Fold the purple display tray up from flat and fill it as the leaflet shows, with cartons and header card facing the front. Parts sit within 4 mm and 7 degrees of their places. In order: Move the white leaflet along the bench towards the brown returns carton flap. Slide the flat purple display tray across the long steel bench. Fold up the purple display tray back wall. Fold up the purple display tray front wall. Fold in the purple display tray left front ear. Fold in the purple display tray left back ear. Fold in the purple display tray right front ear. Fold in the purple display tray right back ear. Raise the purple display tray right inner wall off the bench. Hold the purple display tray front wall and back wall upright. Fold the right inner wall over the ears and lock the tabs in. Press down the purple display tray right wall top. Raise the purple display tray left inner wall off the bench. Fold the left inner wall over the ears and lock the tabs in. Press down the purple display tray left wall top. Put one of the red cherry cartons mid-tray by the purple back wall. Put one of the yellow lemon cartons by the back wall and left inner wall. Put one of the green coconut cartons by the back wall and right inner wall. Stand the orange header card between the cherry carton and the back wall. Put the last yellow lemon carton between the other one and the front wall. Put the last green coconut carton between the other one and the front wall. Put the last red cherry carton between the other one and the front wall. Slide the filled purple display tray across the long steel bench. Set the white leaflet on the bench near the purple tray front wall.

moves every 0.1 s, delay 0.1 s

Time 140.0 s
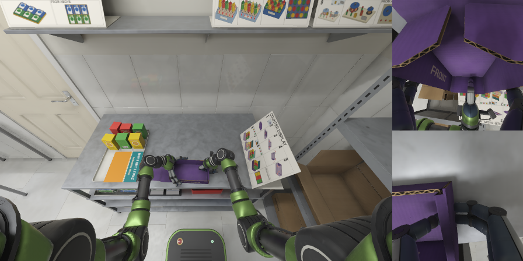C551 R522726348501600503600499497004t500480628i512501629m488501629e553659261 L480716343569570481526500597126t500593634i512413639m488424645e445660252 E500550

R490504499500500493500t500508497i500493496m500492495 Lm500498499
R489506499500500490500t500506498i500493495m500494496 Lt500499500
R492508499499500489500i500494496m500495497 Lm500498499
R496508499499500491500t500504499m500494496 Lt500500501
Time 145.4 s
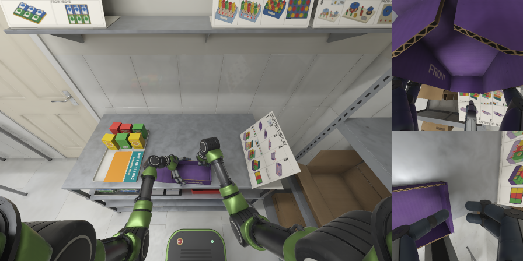C551 R525704348543590502590458496026t500477629i512521630m488521630e548658266 L485716343569570481526500596126t500588637i512418641m488429647e445660251 E500550

Lt500495503m500502501
hold
Lt500494503i500505503m500503501
hold
Lt500493504i500507504m500503501
R479499492499500513500t500492500i500509500m500509500 Lt500497501i500504502m500501500
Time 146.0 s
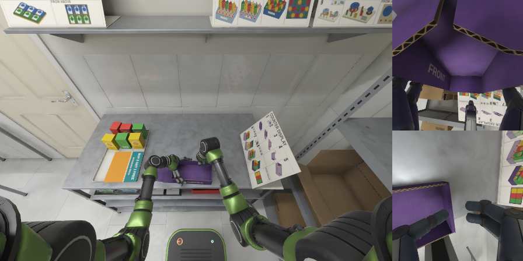C551 R525704348543590502590458496026t500477629i512521630m488521630e548657266 L486716343569570481526500597126t500587638i512417641m488432649e446660251 E500550

R442498480499501537500t500489500i500511500m500511500 Lt500501500i500501500m500499500
R427498474498501546500t500491500 L501500498t500502498i500499499m500497499
R442500479499501537500m500505500 L501499498t500503498i500498498m500495498
R470508488 L500492498t500504497i500496497m500494497
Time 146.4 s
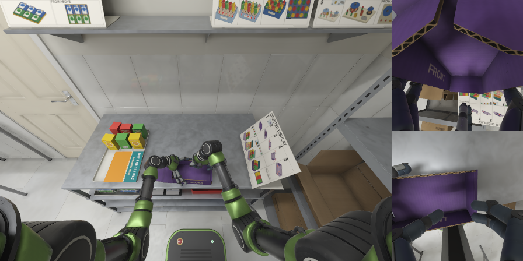C551 R509704342511599501599489496046t500468630i512531630m488531630e549658262 L486716342569570481526500596126t500589636i512416640m488431648e446660251 E500550

R489520496 L500482499501501499500t500510494i500491494m500486492
R497533498 L500466500504504499500t500512492i500484490m500472483
R499543499 L500450500507507498500t500510493i500487492m500474484
R500541499500500501500 L500449499508508498500t500504497i500492495
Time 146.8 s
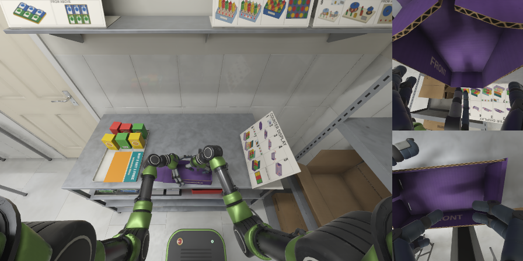C551 R503711341500600500600500495048t500467630i512532630m488532630e550659259 L486710342569570481528498596126t500599630i512404633m488411638e446660250 E500550

R501528499 L500464499506506498500i500497498
R501513499 L501482498m500497498
hold
hold
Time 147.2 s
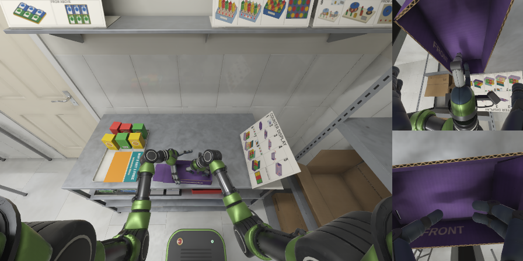C551 R503720341500600500600500495048t500467630i512532630m488532630e551659259 L486699342569570481534492594126t500602628i512399630m488400630e445660250 E500550

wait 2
Lt500496503i500503503m500504503
Lt500488509i500512509m500512509
Lt500480514i500521514m500521514
Lt500478514i500523514m500523514
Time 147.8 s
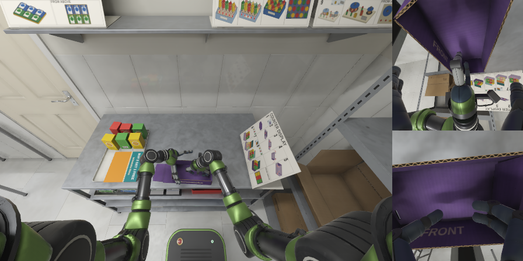C551 R504720341500600500600500495048t500467630i512532630m488532630e551659259 L486699342569570481534492594126t500598631i512403633m488403632e446660250 E500550

hold
Lt500491505
hold
hold
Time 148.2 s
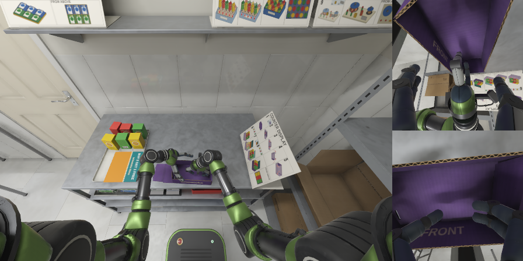C551 R504720341500600500600500495048t500467630i512532630m488532630e551659259 L486699342569570481534492594126t500576645i512424646m488424646e446660250 E500550

R500507499 L492500500506506502500t500495500i500505500m500505500
R500514498 L483502502512513504500t500488500i500513500m500513500
R500515498 L476502503517518506500t500488500m500512500
L472503503519520506500t500489500i500511500m500512500
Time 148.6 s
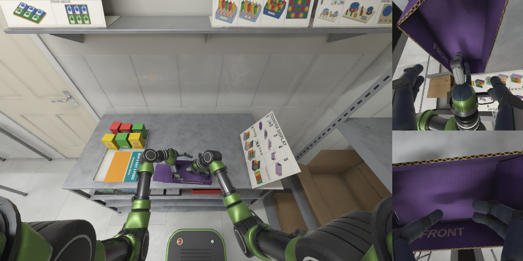C551 R503721341500600500600500495048t500467630i512532630m488532630e551659259 L484699343567572481539488591121t500570646i512431647m488431647e445660251 E500550

L471503503520521507500t500489500i500511500m500512500
L470503502521522507500t500489500i500511500m500512500
L470503502522522507500t500489500i500511500m500512500
L470503502522523507500t500489498i500511498m500512496
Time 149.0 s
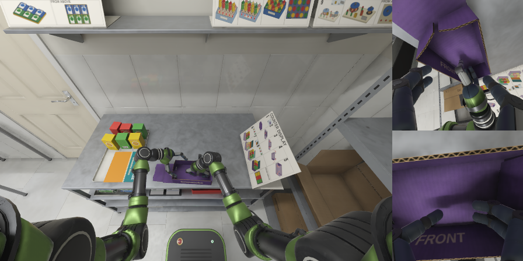C551 R503724340500600500600500495048t500467630i512532630m488532630e551659259 L475700344557580483559473576092t500555646i512446647m488447647e444660254 E500550

L470504503521523507500t500489494i500512494m500512492
L470504503521523507500t500488488i500512488m500513485
L469504503521522507500t500490491i500508494m500505496
L469505502522522507500t500490498i500507499m500505500
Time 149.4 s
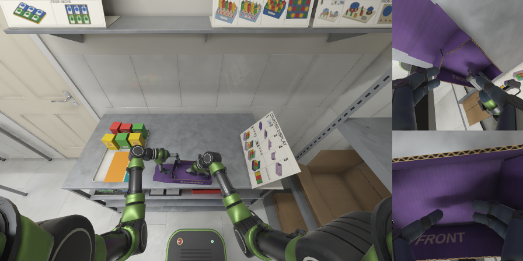C551 R503724340500600500600500495048t500467630i512532630m488532630e551659259 L465702345548587490578463551061t500541640i512462641m488464638e443659257 E500550

L469505502521522507500t500496493i500504493m500502495
L470507502520521507500t500495498i500504498m500505497
L470511502518519507500t500502496i500498496m500499496
L471516501515516506500t500499499i500500499m500501499
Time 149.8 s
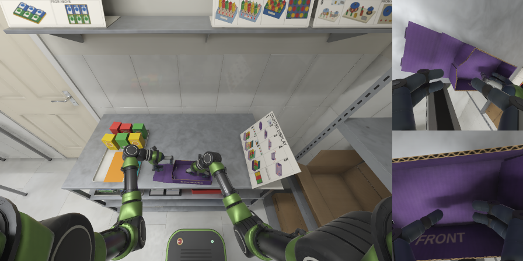C551 R504724340500600500600500495048t500467630i512532630m488532630e551659259 L455704346540592501589461522046t500532632i512469634m488469633e441659258 E500550

L473520501512512504500t500492496i500506497m500506498
L474523501509509503500t500500499i500500499m500500499
L477526500506506502500t500496497i500504497m500504497
L479527500t500505499i500497498m500496499
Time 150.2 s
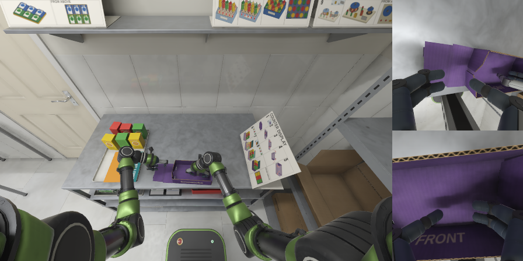C551 R504724340500600500600500495048t500467630i512532630m488532630e551659259 L446710347536593509593464502040t500528630i512471633m488472632e439659260 E500550

L482527500m500497499
L484525500
L486522500
L488519500500500501500
